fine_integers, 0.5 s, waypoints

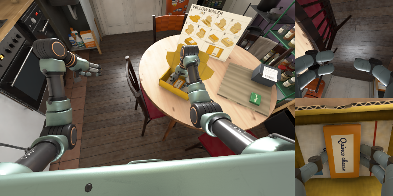R 615 -250 790, 0 0 -100, 65 76 0, 52, tips 0 -35 146, 12 34 146, -12 34 147. L 596 243 931, 36 -25 -90, 9 97 -23, 29, tips 0 24 129, 12 -23 130, -12 -22 130. Base. Camera 125 -5 1395, 54 -4 -84, -8 -100 0
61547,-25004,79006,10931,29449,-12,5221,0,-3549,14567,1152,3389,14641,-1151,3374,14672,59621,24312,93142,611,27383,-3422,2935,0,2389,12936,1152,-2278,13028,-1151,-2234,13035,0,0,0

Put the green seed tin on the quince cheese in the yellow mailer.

61523,-24986,79013,10936,29451,-26,6978,0,-4379,14568,1151,4300,14651,-1152,4279,14665,59631,24299,93143,608,27383,-3435,2972,0,2396,12934,1151,-2279,12992,-1151,-2227,12995,-2,-4,1
